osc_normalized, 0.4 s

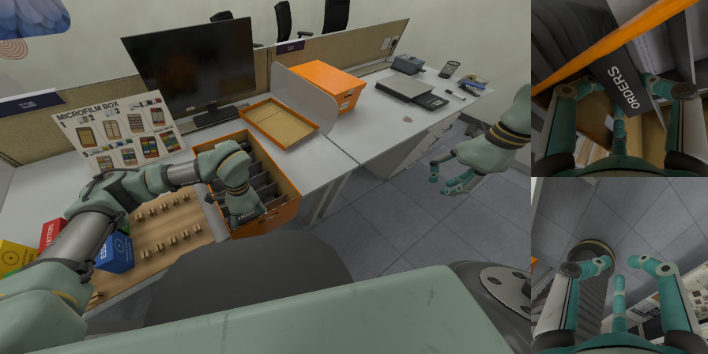R 291 -545 230, -2 1 -100, -86 -50 1, 28, tips 0 -22 147, 19 11 147, -19 11 147. L 338 -3 99, -17 -8 -98, 92 34 -18, 46, tips 0 40 147, 24 -13 145, -22 -14 146. Base. Head -10 52. Camera 99 -16 623, 60 -10 -79, -17 -98 0

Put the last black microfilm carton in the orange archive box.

[0.000, 0.000, 0.000, 0.000, 0.000, 0.000, 0.60, 0.000, 0.000, 0.000, 0.000, 0.000, 0.000, 0.000, 0.000, 0.000, 0.000, 0.000, 0.000, 0.000, 0.000, 0.000, 0.25, 0.000, 0.117, 0.020, 0.027, -0.046, 0.006, -0.037, -0.067, 0.013, 0.000, 0.000, 0.000, 0.000, 0.000]
